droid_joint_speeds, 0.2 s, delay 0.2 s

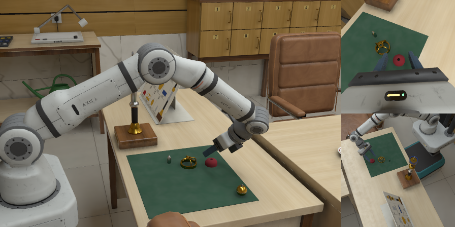R joints 12 57 70 36 83 43, 663 2 58, -25 66 -71, 94 35 -1, 58. Torso joints 381. Camera 20 -939 651, 42 83 -37, 89 -45 1

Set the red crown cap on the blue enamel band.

[0.00, 0.03, -0.01, 0.00, -0.02, -0.01, 0.47, 0.000]
